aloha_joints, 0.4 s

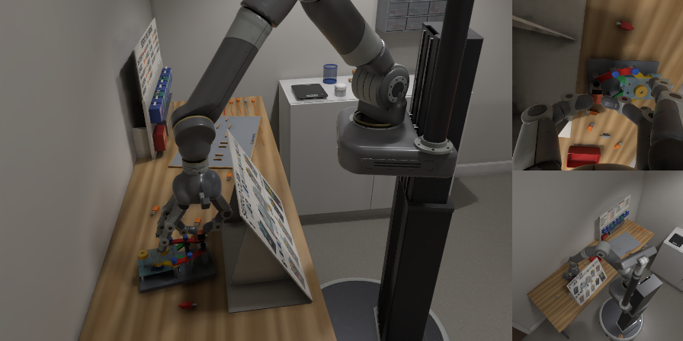R joints -38 36 0 105 -9 42 2, 498 340 965, 4 4 -100, 91 40 5, 12, tips 0 -20 158, 30 96 176, 0 15 160, -30 95 176. Torso joints 850. Base. Camera 222 1142 1611, 14 -86 -50, -99 -14 -4
[-0.662, 0.636, -0.008, 1.828, -0.164, 0.725, 0.032, 0.08, 0.000, -0.020, 0.158, 0.030, 0.096, 0.176, 0.000, 0.015, 0.160, -0.030, 0.095, 0.176, 0.850, 0.000, 0.000, 0.000]

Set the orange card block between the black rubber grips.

[-0.664, 0.644, -0.010, 1.825, -0.164, 0.722, 0.036, 0.00, 0.000, -0.013, 0.155, 0.030, 0.096, 0.176, 0.000, 0.006, 0.156, -0.030, 0.096, 0.176, 0.850, 0.000, 0.000, 0.000]
